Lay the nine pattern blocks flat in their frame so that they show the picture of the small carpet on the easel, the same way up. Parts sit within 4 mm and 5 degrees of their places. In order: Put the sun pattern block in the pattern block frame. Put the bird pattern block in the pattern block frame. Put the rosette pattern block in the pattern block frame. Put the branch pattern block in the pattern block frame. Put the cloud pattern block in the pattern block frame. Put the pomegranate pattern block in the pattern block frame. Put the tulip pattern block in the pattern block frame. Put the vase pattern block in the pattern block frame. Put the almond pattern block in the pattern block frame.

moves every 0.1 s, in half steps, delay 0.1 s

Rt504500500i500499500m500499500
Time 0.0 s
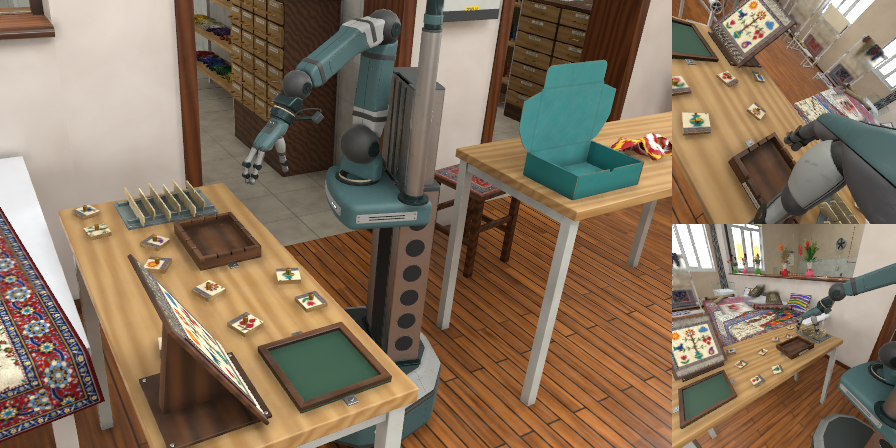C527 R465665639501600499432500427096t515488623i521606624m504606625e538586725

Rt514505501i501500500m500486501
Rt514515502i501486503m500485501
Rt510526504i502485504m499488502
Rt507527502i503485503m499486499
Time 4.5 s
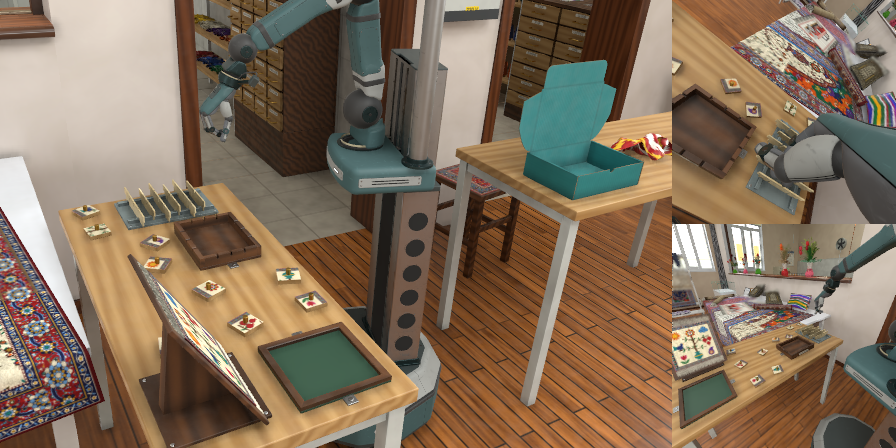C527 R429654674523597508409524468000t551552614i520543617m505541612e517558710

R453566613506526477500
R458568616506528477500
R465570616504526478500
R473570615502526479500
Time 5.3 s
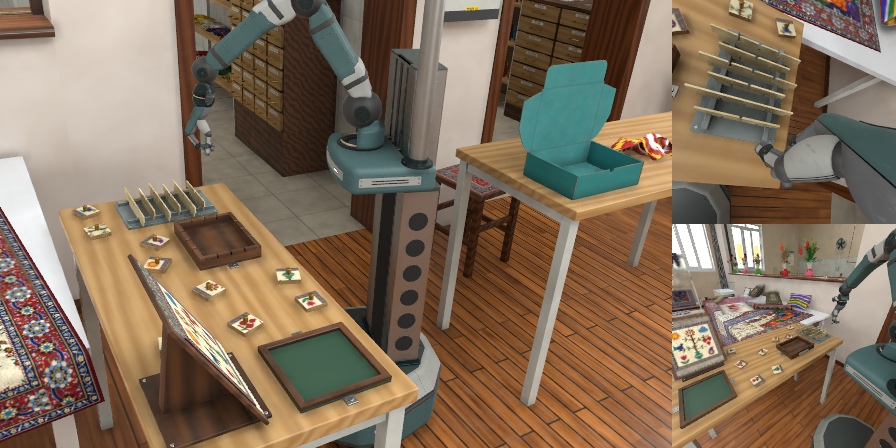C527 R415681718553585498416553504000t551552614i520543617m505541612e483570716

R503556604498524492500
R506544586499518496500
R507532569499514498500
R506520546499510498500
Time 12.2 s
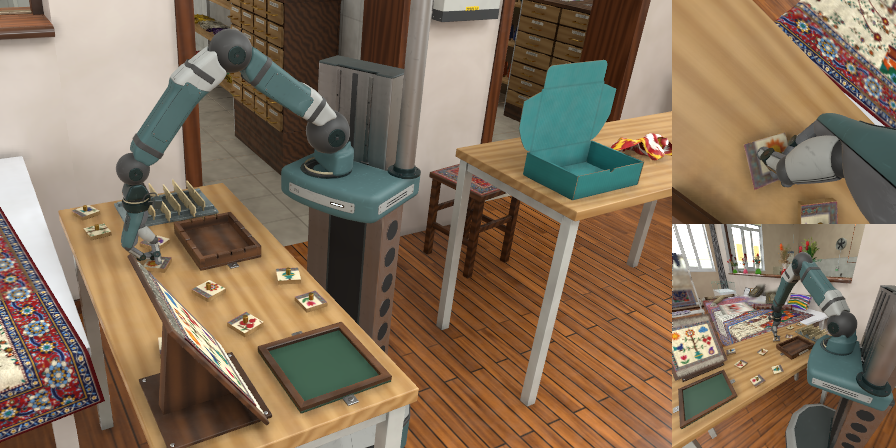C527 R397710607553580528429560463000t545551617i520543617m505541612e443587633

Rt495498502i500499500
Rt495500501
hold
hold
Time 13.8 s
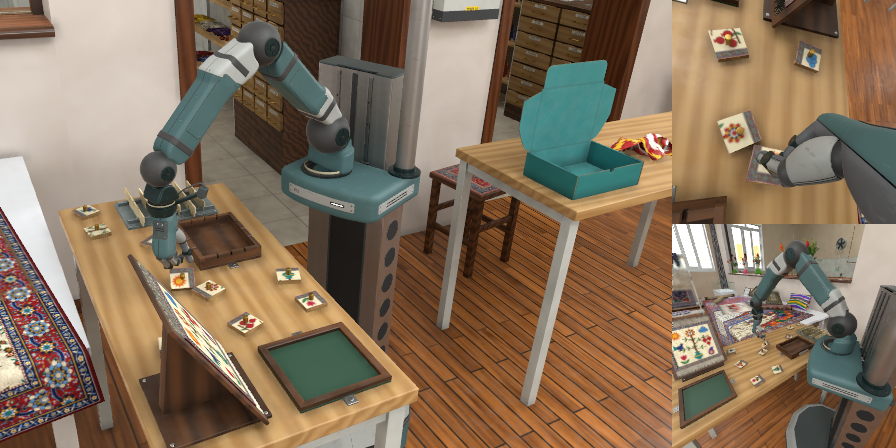C527 R419695578509580560489560421000t543548619i520544618m505541612e461579620

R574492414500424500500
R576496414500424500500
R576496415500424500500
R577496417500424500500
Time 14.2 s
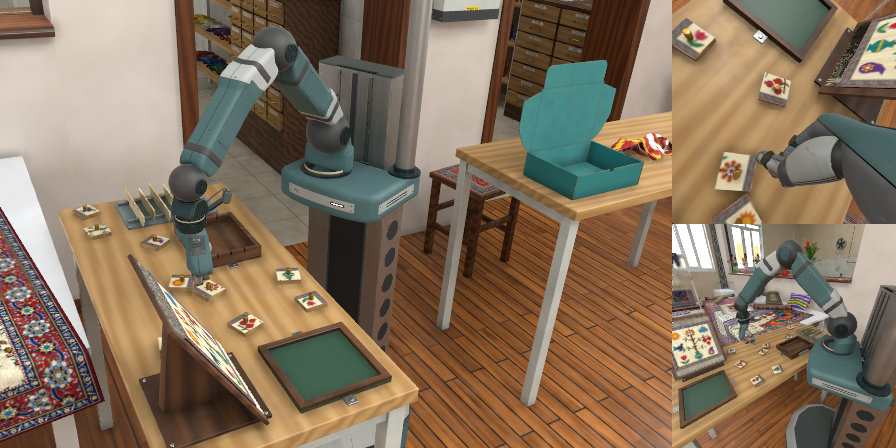C527 R434693560475580555533560427000t543548619i520544618m505541612e470580612

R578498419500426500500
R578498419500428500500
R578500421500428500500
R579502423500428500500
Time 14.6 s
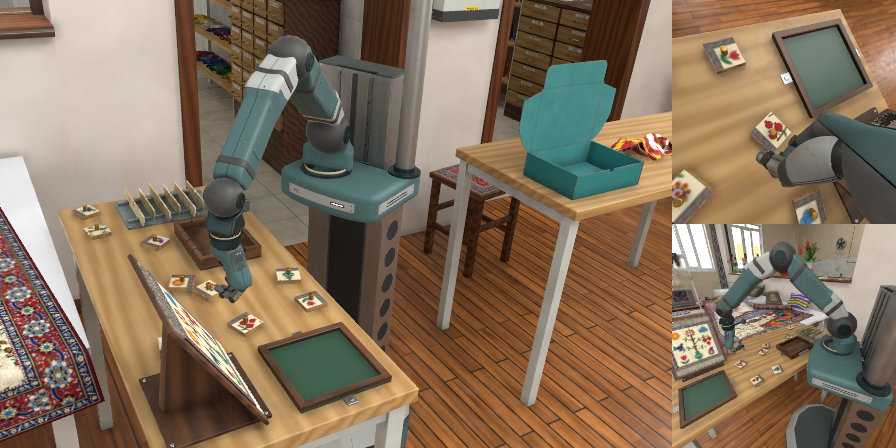C527 R450693542451580534566560455000t542548619i520544618m505541612e479583604

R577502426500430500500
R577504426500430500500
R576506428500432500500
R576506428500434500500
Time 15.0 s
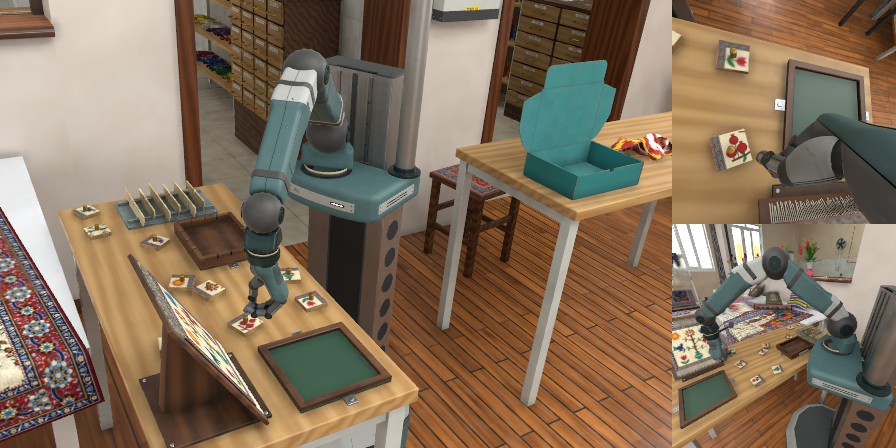C527 R466693525440580506580560493000t542548619i520544618m505541612e488588596

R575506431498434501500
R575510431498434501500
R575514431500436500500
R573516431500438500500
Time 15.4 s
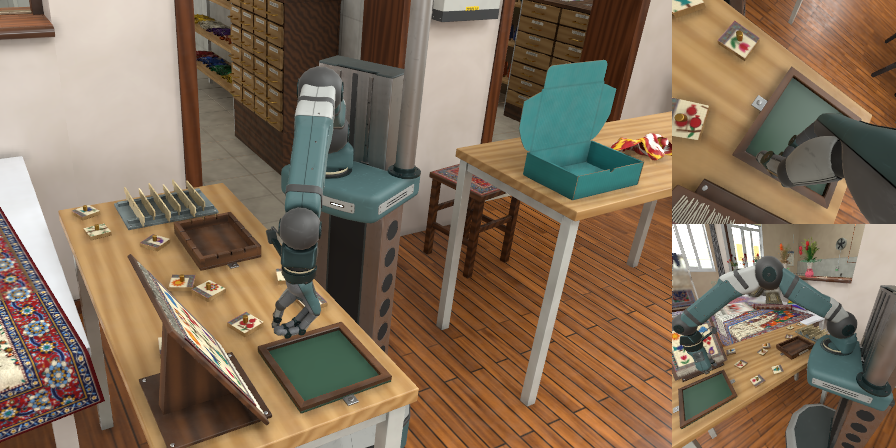C527 R483695510444580477574560530000t542548619i520544618m505541612e496595590

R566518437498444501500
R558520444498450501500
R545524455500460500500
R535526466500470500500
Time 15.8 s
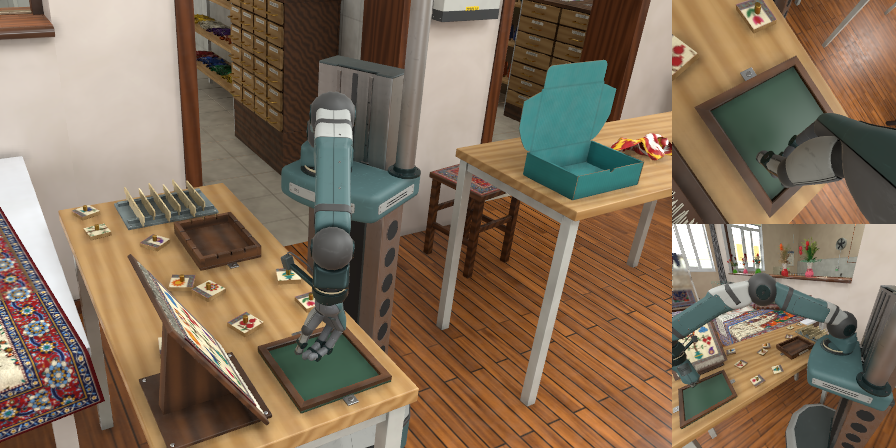C527 R497699497457580458557560556000t542548619i520544618m505541612e503606583

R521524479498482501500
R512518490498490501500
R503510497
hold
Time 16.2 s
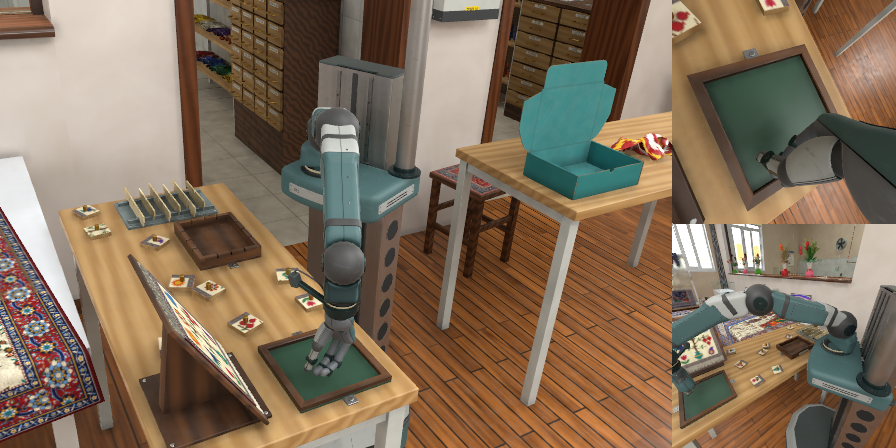C527 R501703493463580453550560563000t542548619i520544618m505541612e505614580

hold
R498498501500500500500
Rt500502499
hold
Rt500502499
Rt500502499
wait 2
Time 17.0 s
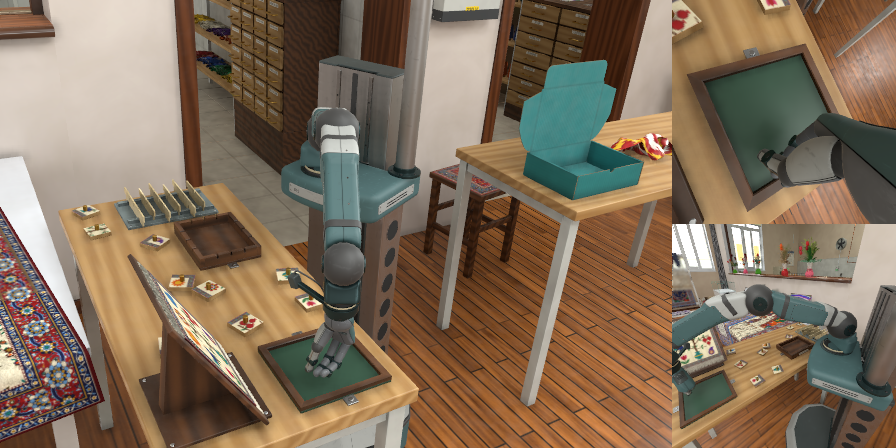C527 R501704493463580453550560563000t542551618i520544618m505541612e505614580

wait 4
R495494506500502500500t502501499
R487488512500504500500
R473482527500510500500t502501499
R457482545500518500500t502501499
R440484563500526500500
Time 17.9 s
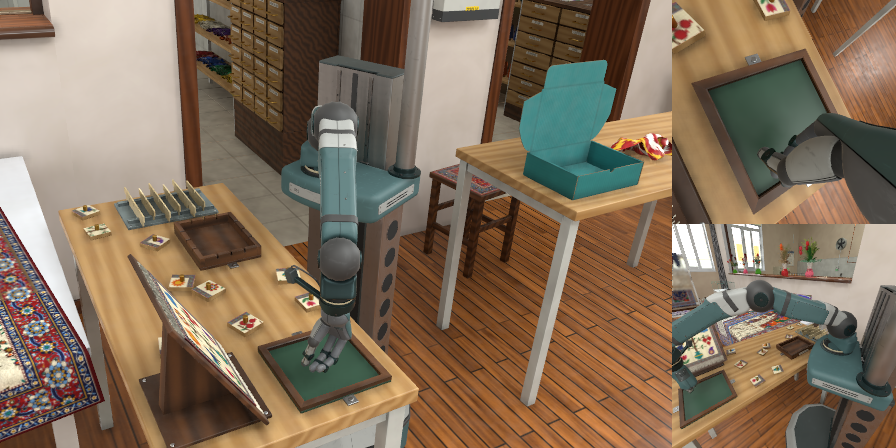C527 R498702495461580454552560561000t544552617i520544618m505541612e504610582

R426486578500532500500t502501499
R419488584500534500500
R416490587500536500500t502500499
R414492587502538499500t502500499
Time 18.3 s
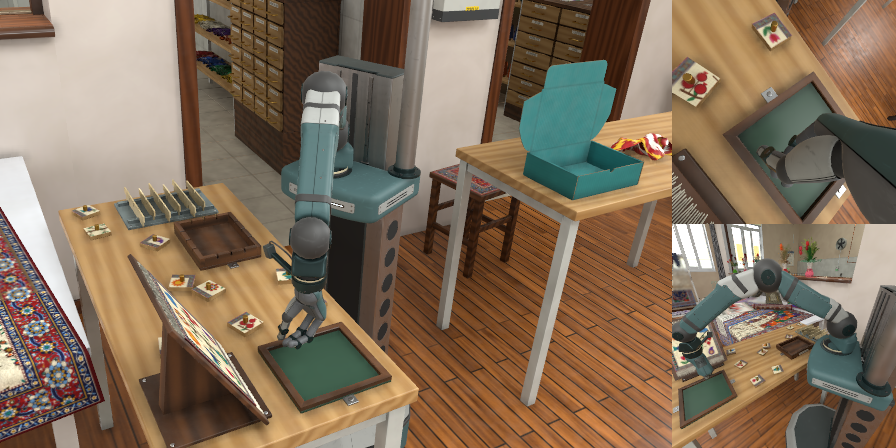C527 R483699510452580463563561548000t547553616i520544618m505541612e497595590

R414496587502540499500
R414498587502542499500t502500500
R414498587502542499500t502500500
R412500588502544499500t502500499
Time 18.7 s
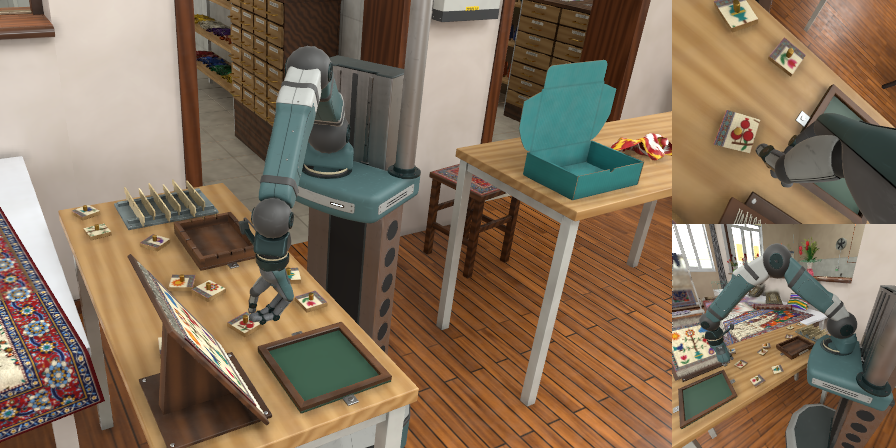C527 R464698529444580478574560528000t549553615i520544618m505541612e488586598

R412502586500546500500
R410502589500546500500
R412504588500546500500
R410506589500548500500
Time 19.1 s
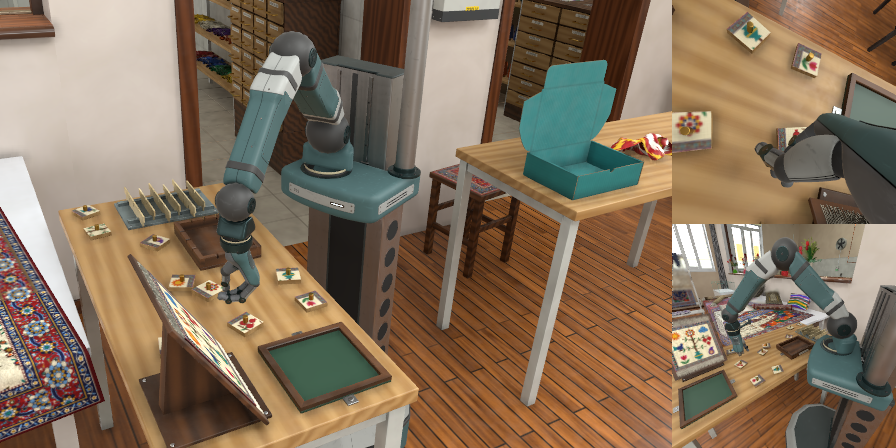C527 R445698548440580497580560503000t551553614i520544618m505541612e479581606

R412508588502548499500
R417510584502546499500
R424512578500544500500
R439514565500536500500
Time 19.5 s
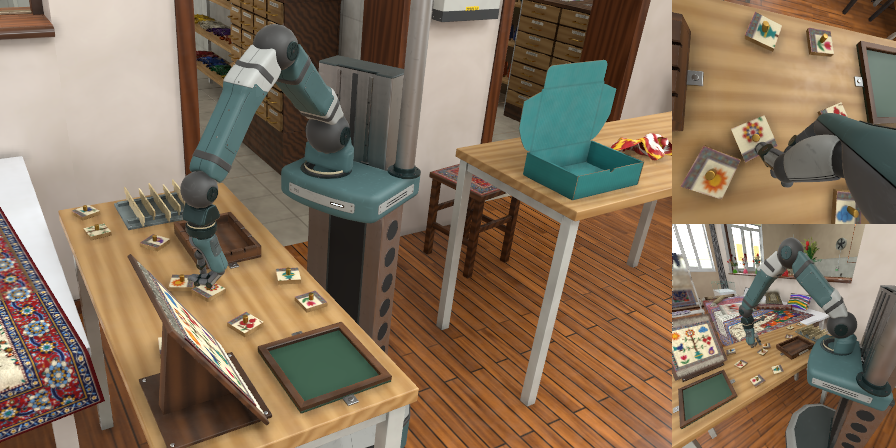C527 R427700567443580518576560476000t551553614i520544618m505541612e470579613

R453516550500528500500
R470516530500516500500
R484514515500508500500
R494508506500504500500
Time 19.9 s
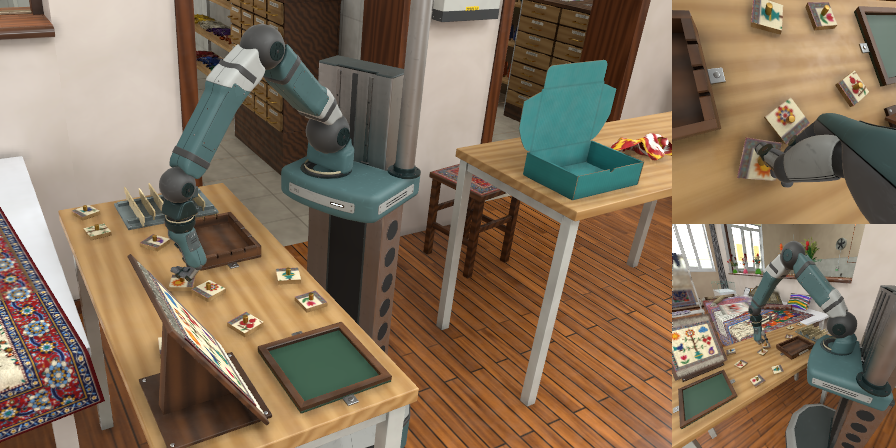C527 R416703578448580530570560461000t551553614i520544618m505541612e463581617

hold
R500500500
hold
R500502500
R498510501
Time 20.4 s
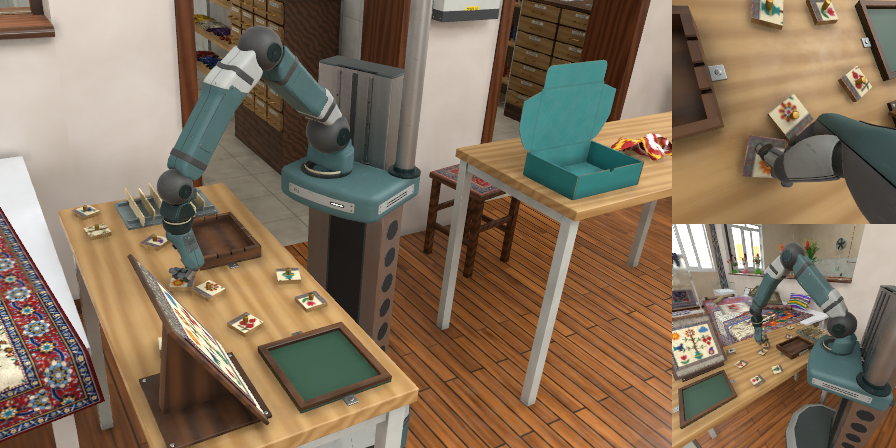C527 R415704579448580531569560460000t551553614i520544618m505541612e462581617

R498520501
R497524499
R500522500
R500516500
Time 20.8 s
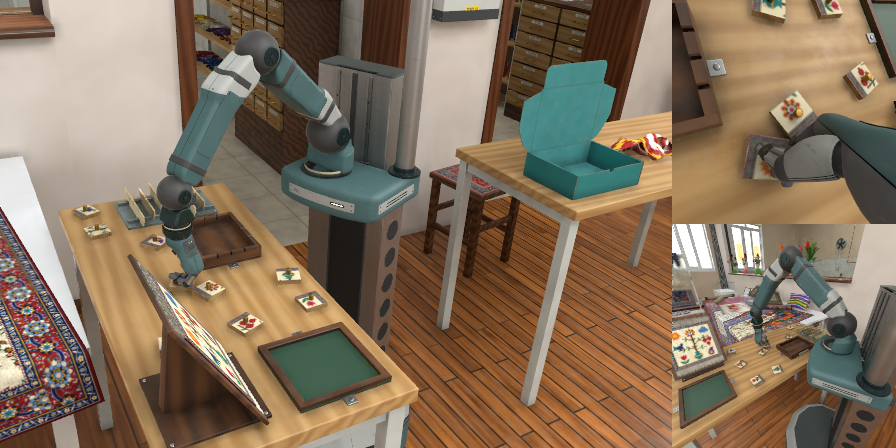C527 R415708579448580531569560460000t551553614i520544618m505541612e461583615

R500512500
hold
hold
hold
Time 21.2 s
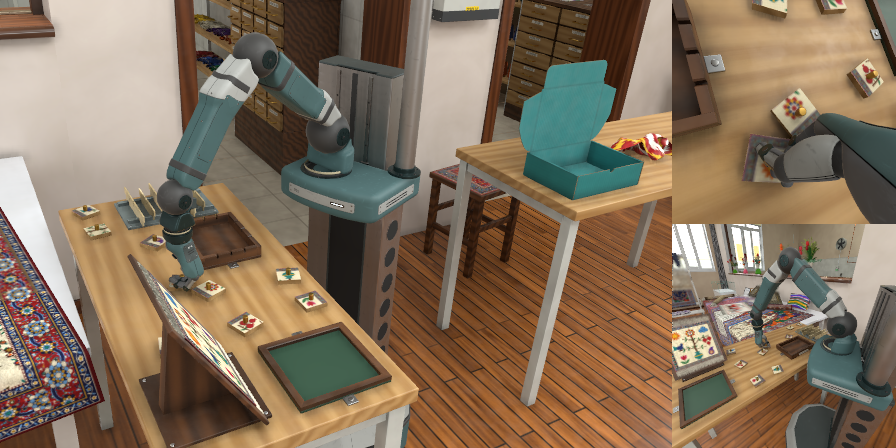C527 R415710579448580531569560460000t551553614i520544618m505541612e460585614

Rt495500502
hold
Rt495500502
Rt495499502
Rt495498503i500499500
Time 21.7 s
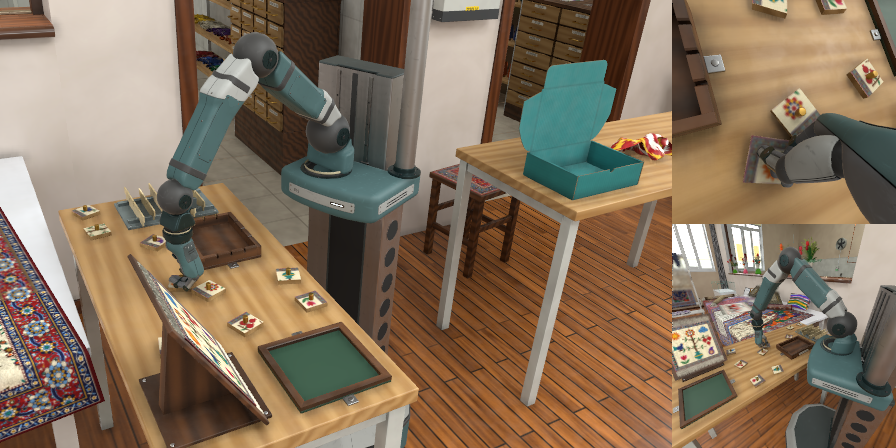C527 R415710579448580531569560460000t546552616i520544618m505541612e460584614

Rt495497503
Rt495497503
Rt494497502i500499499
Rt495498501i500500499
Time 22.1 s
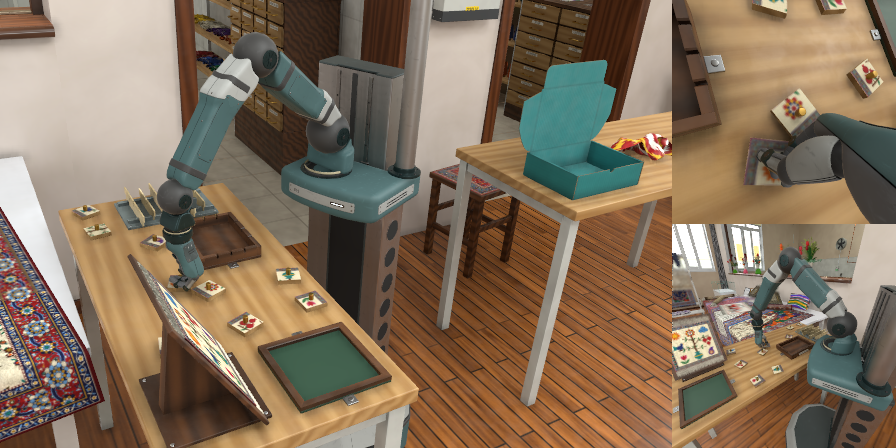C527 R415710579448580531569560460000t544550618i520543618m505541612e460584614

Ri500501500
hold
hold
R500490500
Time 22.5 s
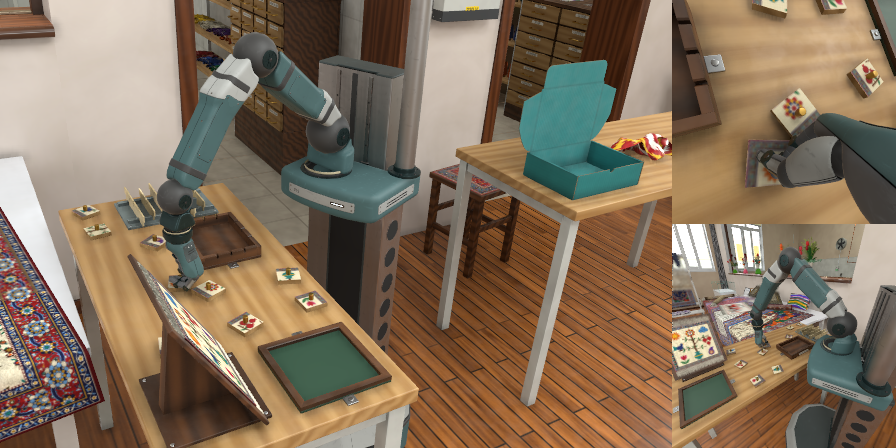C527 R415710579448580531569560460000t544549618i520543618m505541612e460585614

R502478499500502500500
R508464491500508500500
R515456481500516500500t497500501
R523456468500528500500i500499500
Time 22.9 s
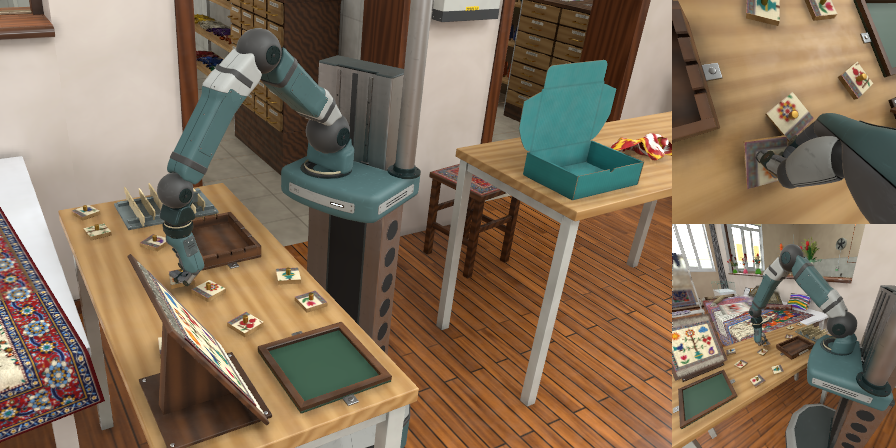C527 R416705578449580532567560457000t544548618i520544618m505541612e461582616

R533464458500538500500
R537472451500544500500
R539478450500546500500
R541482450500548500500
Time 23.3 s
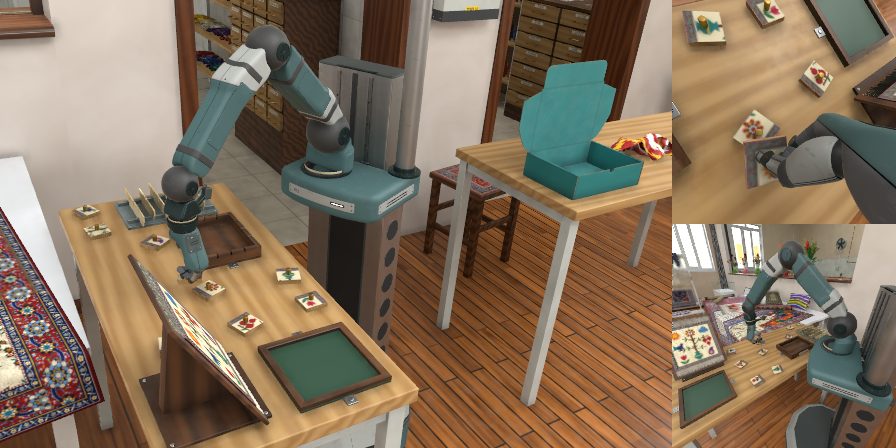C527 R423698569460580545553560440000t544548618i520544619m505541612e466580614

R541486451500550500500
R541488451500550500500
R541490451500550500500
R541490451500550500500
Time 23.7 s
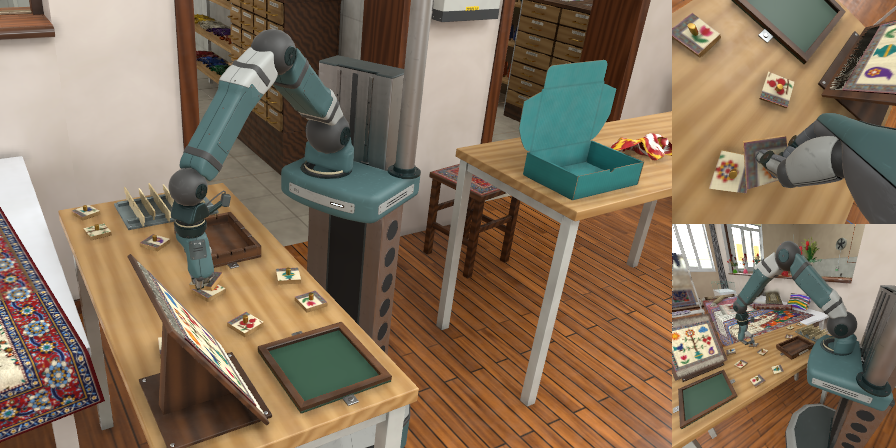C527 R433695560478580556529560426000t544548618i520544619m505541612e470581610

R542492453500550500500
R544494453500550500500
R544496453500550500500
R544496453500550500500
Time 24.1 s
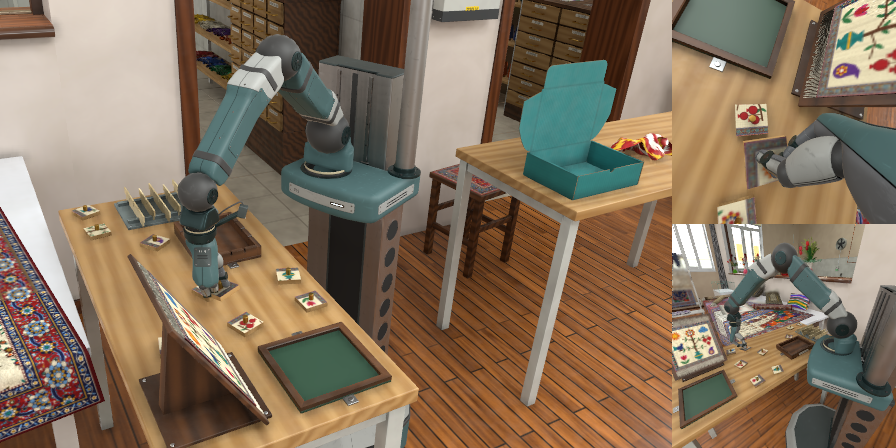C527 R443693550500580561501561420000t544548618i520544619m505541612e473583606

R545496455498550501500
R547498456498550501500
R548498454500552500500
R546500454500552500500
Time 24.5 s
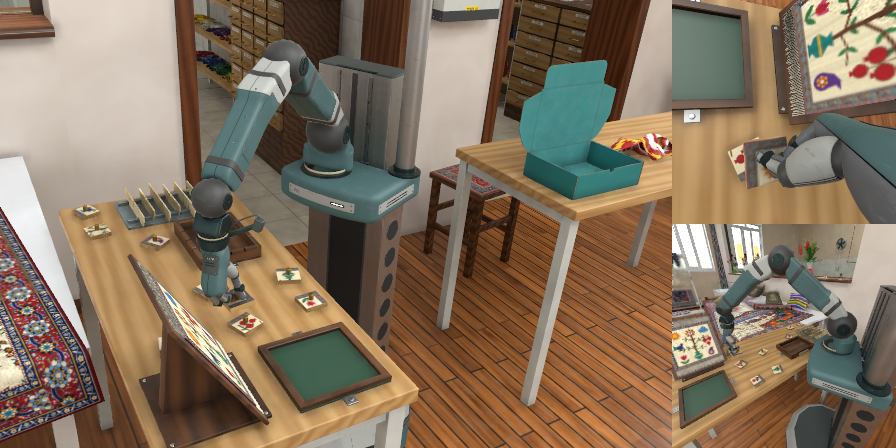C527 R454693540521580556472560425000t544548618i520544619m505541612e476585603

R546500454500550500500
R549500455500550500500
R551502455500550500500
R550504453498550501500
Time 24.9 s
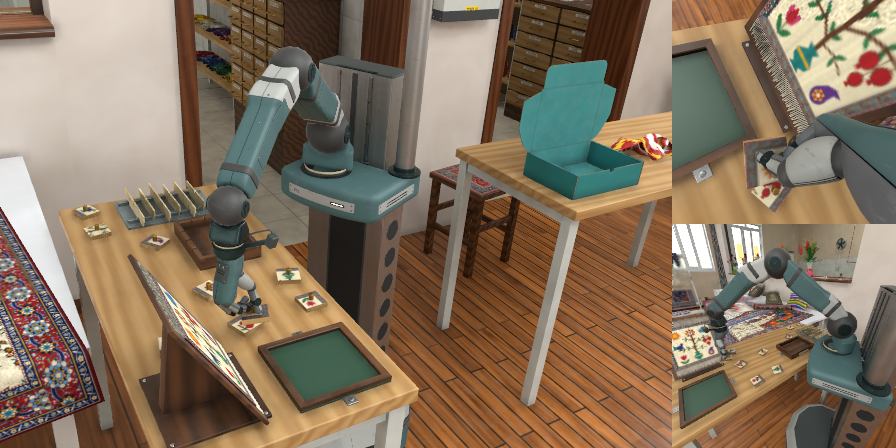C527 R465693530540580545447561441000t544548618i520544619m505541612e480588599

R550504453498550501500
R552504452500550500500
R553506454500548500500
R552510452500548500500
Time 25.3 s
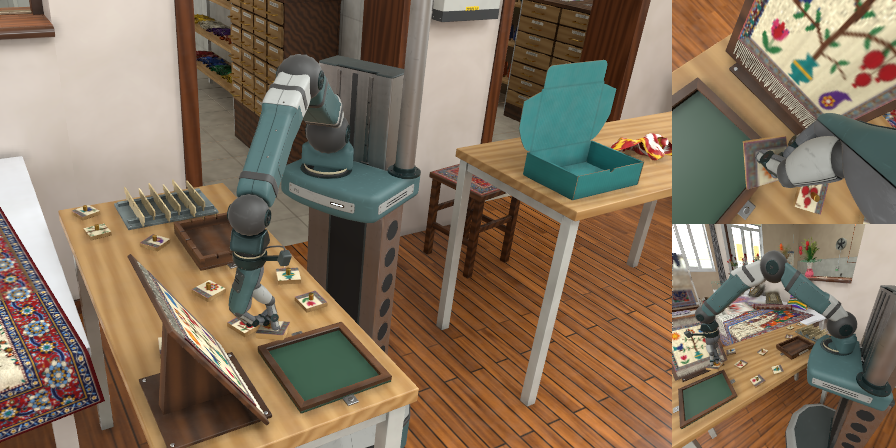C527 R477694520553580528429560463000t544548618i520544619m505541612e485591595

R552510452498548501500
R554512452500550500500
R554514452500548500500
R551518455500546500500
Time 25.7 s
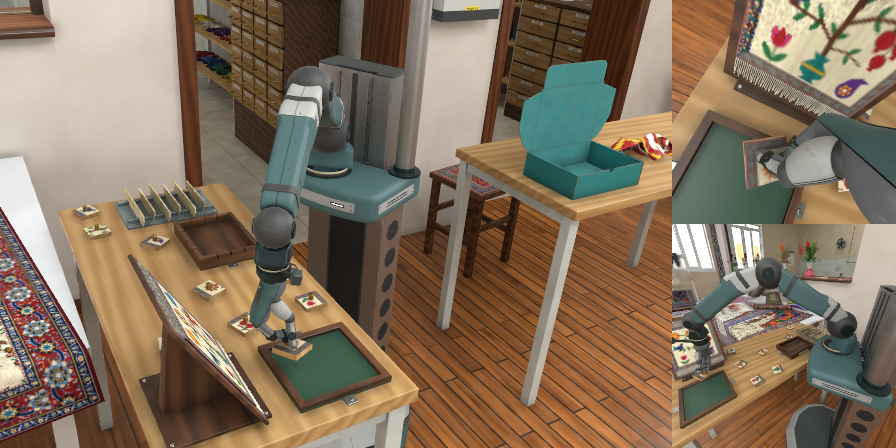C527 R488696509560580508421560490000t544548618i520544619m505541612e490595590

R546520459498540501500
R535522466498532501500
R528524475500526500500
R516522485500516500500
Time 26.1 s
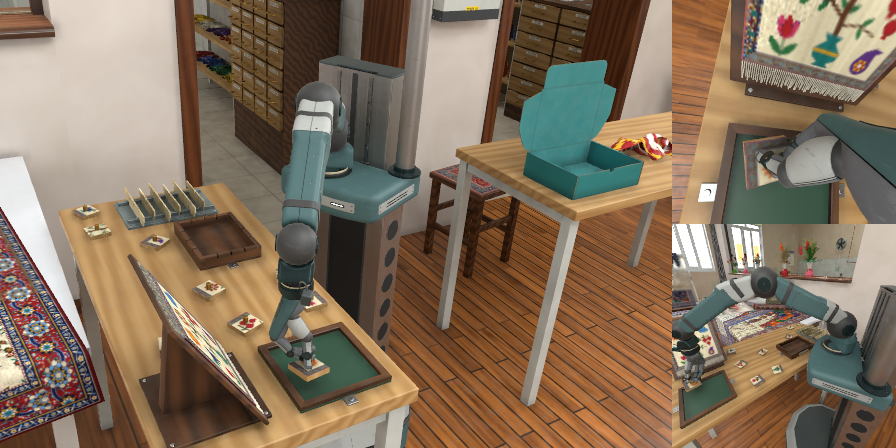C527 R497701501560580492421560511000t544548618i520544619m505541612e495602586

R508516491498508501500
R501510497
hold
hold
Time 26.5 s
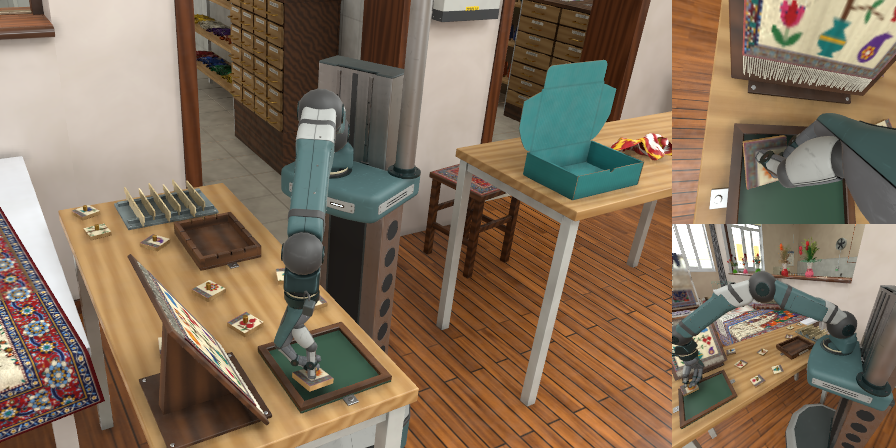C527 R499704499559580488422560515000t544548618i520544619m505541612e497605584

hold
R502500499515516500500
R503504497527532500500
R503510497521526500500
R501510497
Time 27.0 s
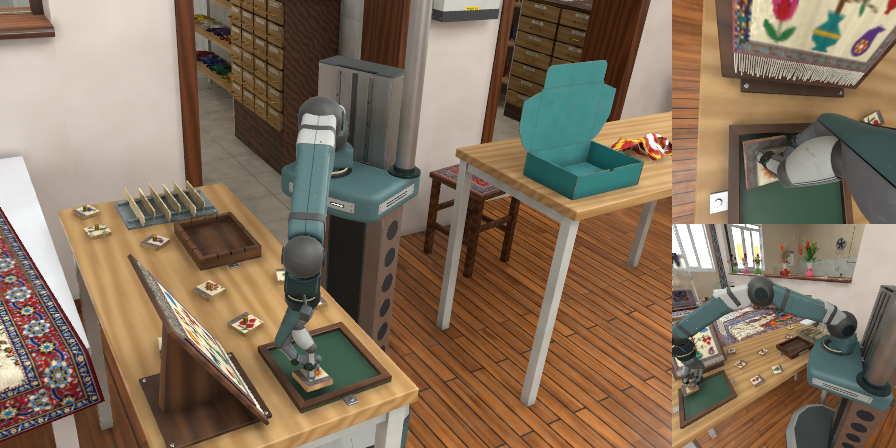C527 R499704499558581489424558529000t544548618i520544619m505541612e497611581

R499506496
R498506494
R498508494
R499510496
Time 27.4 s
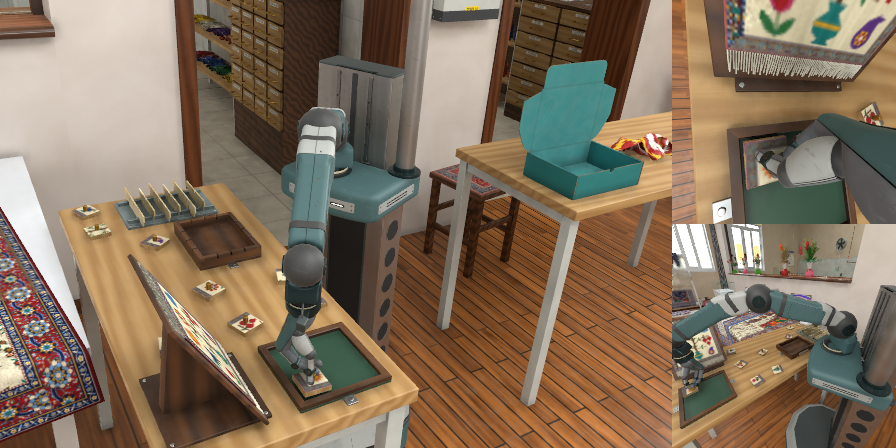C527 R499706498557581489425557534000t544548618i520544619m505541612e497615580

R499510498500500500500
R499508496
R499504498
hold
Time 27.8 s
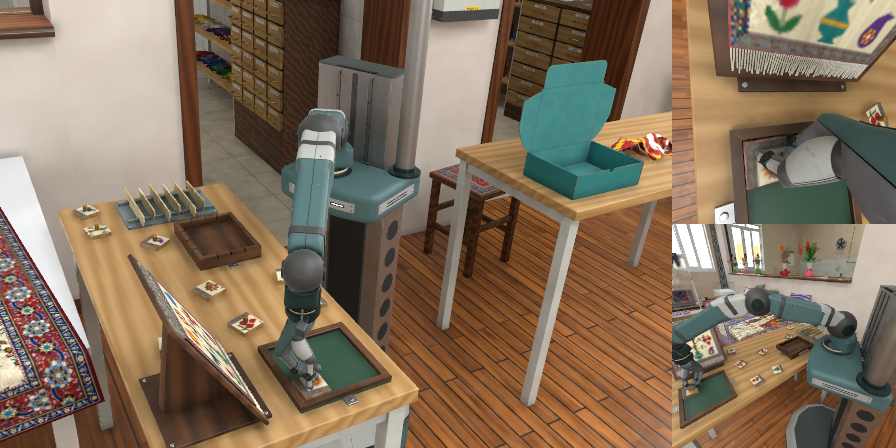C527 R499708497557581490425557534000t544548618i520544619m505541612e497617579

R500500500
hold
Rt502500500
hold
Rt502501499
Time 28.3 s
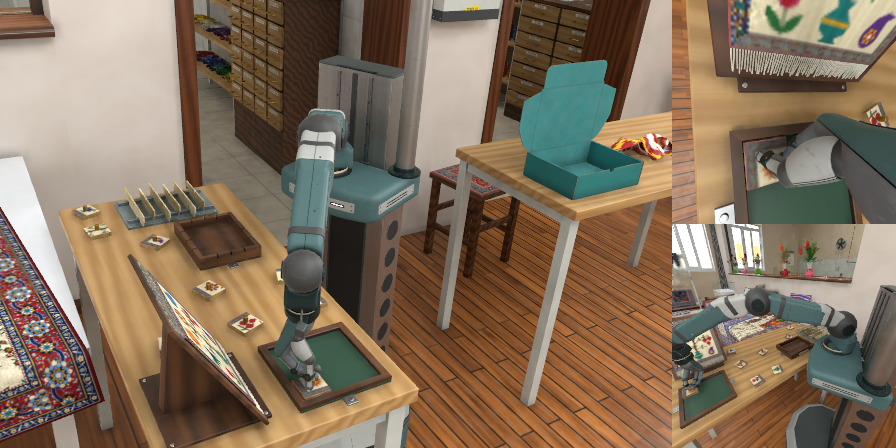C527 R499708497557581489425557534000t545548618i520544619m505541612e497617579

Rt502501499
Rt502500499
Rt503500499
Rt503500499
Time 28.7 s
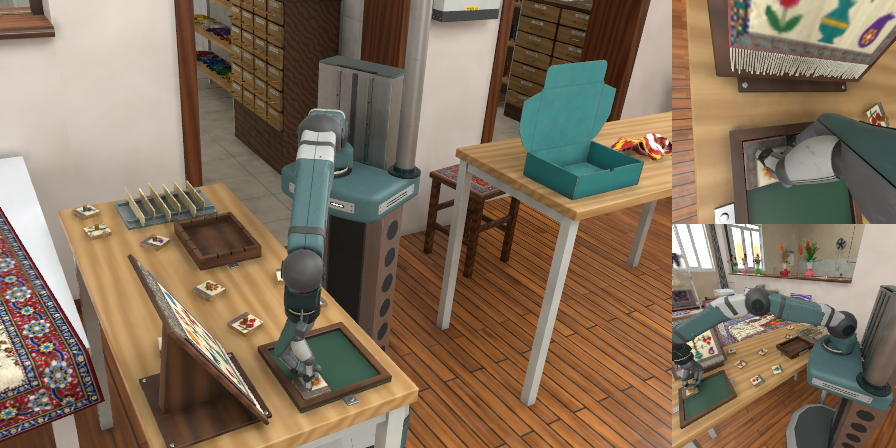C527 R499708497557581489425557534000t548549617i520543618m505541612e497617579

Rt503500499
Rt503500499
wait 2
R500498500
R501494502
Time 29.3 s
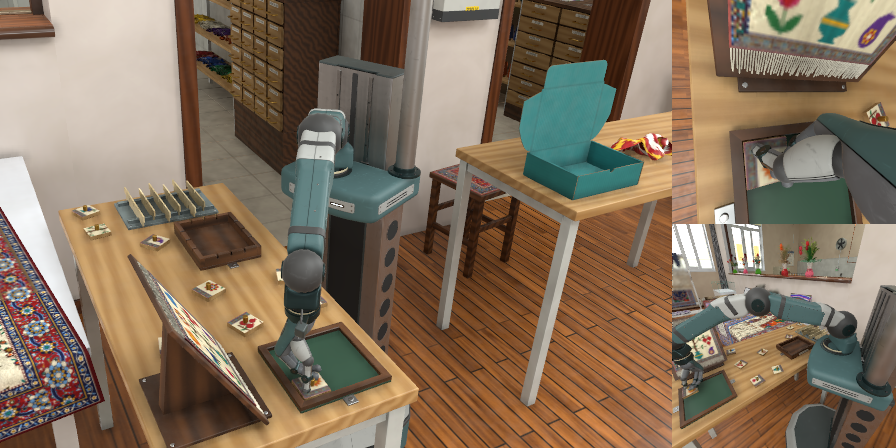C527 R499708497557581489425557534000t552549616i520543618m505541612e497617579

R501484502
R497476505
R483472520500504500500
R466472540500508500500
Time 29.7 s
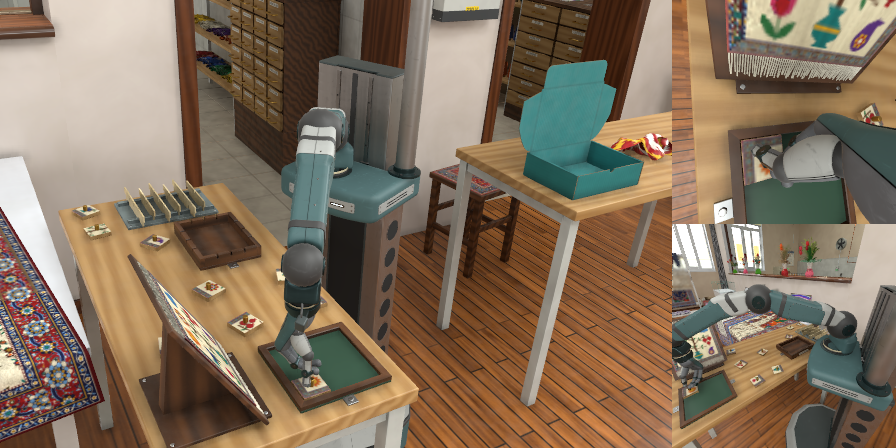C527 R498704498557581489425557534000t553549616i520543618m505541612e497615580

R445476565500512500500
R429482583498516501500
R422486591498520501500
R419490596500522500500
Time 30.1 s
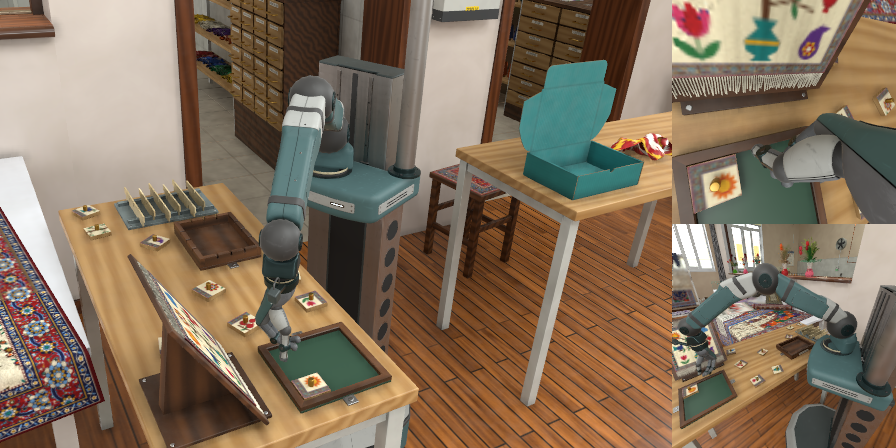C527 R486700511556581482429557541000t553549616i520543618m505541612e492600587

R419492596500522500500
R419494596500524500500
R420494594500524500500
R422496593498526501500
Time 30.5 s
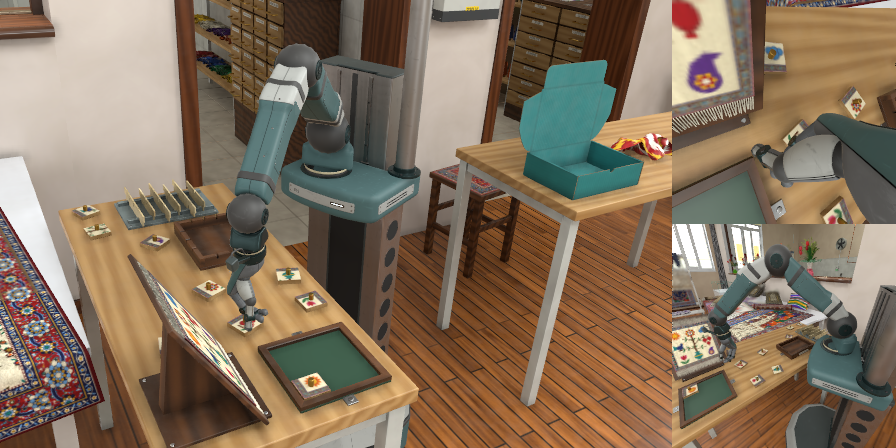C527 R468698531551581473437557552000t553549616i520543618m505541612e484586599

R422498593498528501500
R420498594500528500500
R422498591500528500500
R422498591500530500500
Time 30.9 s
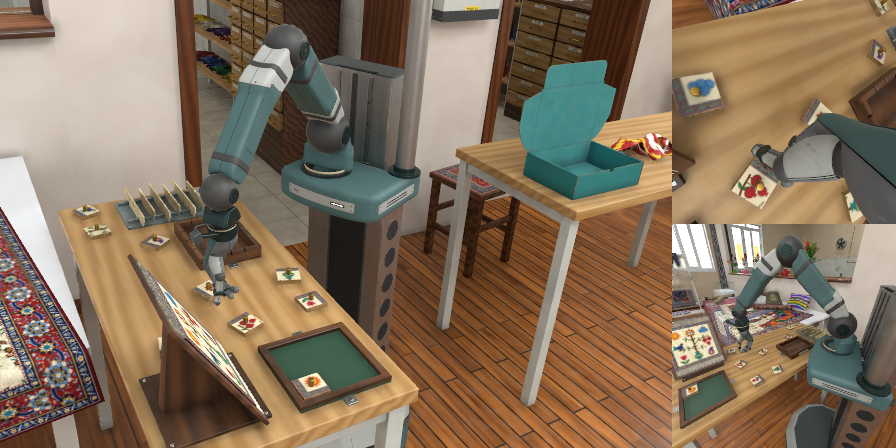C527 R450698550544581462448558563000t553549616i520543618m505541612e476578610

R422498591498532501500
R421498590498532501500
R421498590498532501500
R421500590498534501500
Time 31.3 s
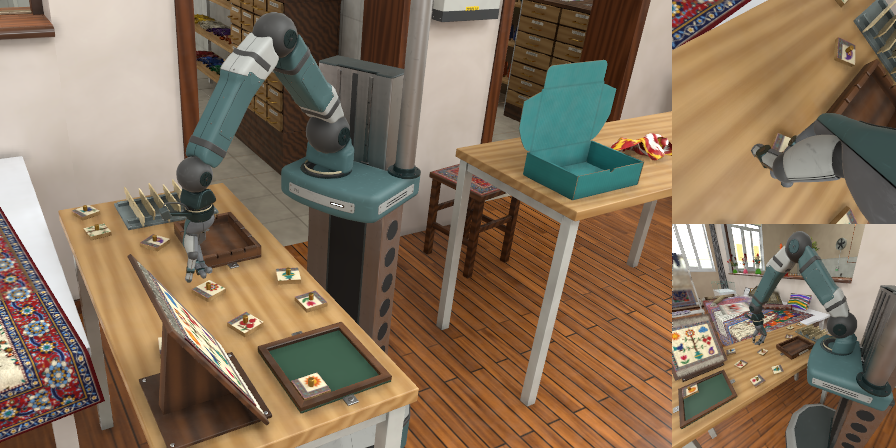C527 R433697569534581452463558572000t553549616i520543618m505541612e470574620

R421500590498534501500
R420500588500532500500
R419500588499532503500
R417502589499534503500
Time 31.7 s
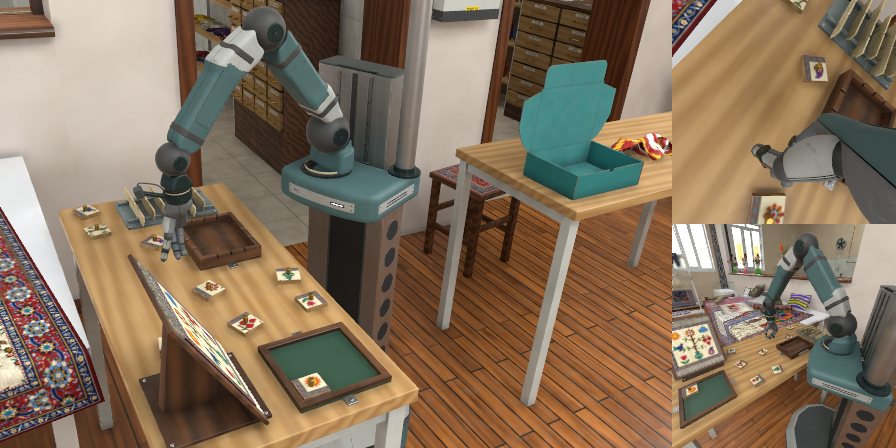C527 R415697587521581445480558579000t553549616i520543618m505541612e463573630

R417502589499534503500
R416502587501532502500
R416502587501530502500
R417504589499530503500
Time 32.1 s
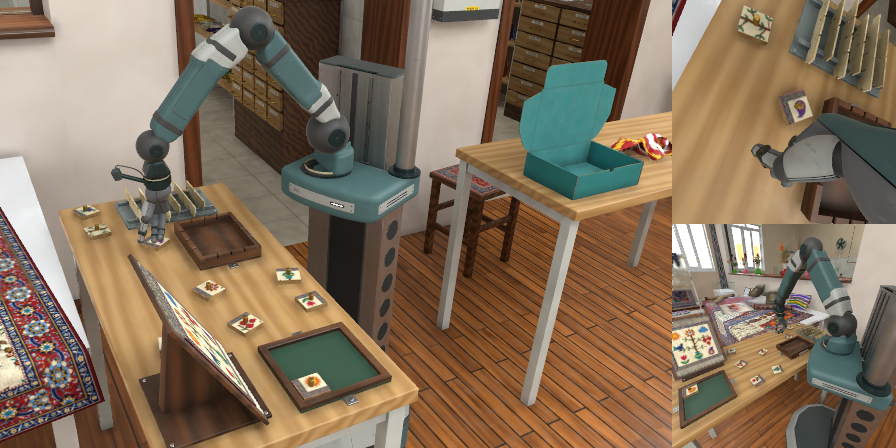C527 R397697606506581441499559581000t553549616i520543618m505541612e455575638

R417504589499530503500
R415504589499528503500
R415504589501526502500
R415506589501526502500
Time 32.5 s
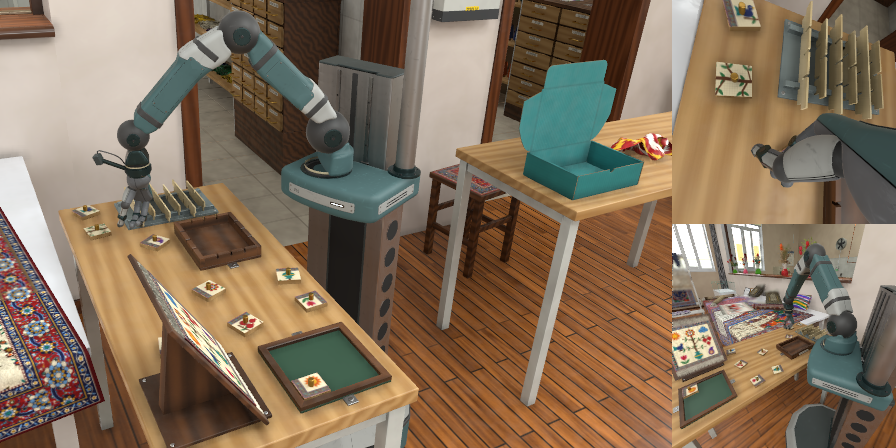C527 R378698625493581441514559579000t553549616i520543618m505541612e447579646

R415506589499526503500
R415506589499524503500
R413506590499522503500
R415508589499520504500
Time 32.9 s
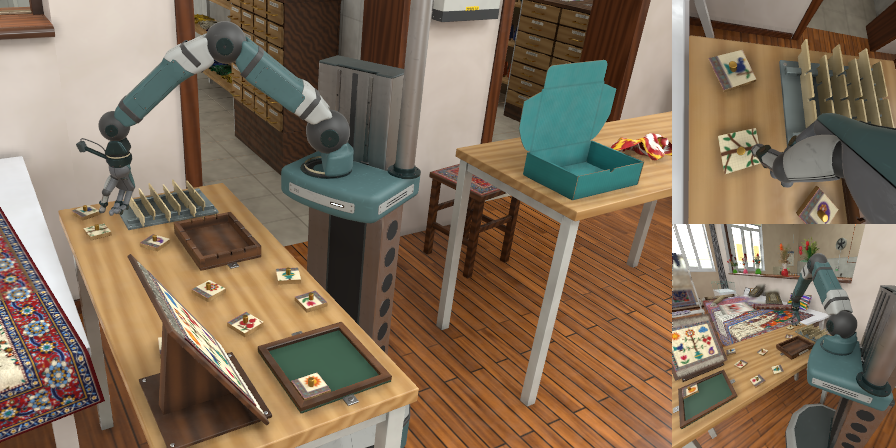C527 R360699644482580443528559576000t553549616i520543618m505541612e437587654

R422510585499520504500
R428512577501518502500
R440512563501514502500
R452514548501510502500
